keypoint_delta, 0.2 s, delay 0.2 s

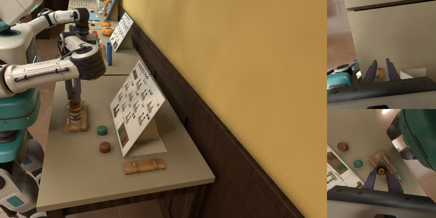R -339 549 942, -1 100 0, -89 0 46, 34. L -377 510 1247, 0 100 0, 95 0 32, 34. Base. Camera 693, 6 51 86, 99 -11 0

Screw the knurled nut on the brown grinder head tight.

R499500500488500514515501486 L500500500 B500500500
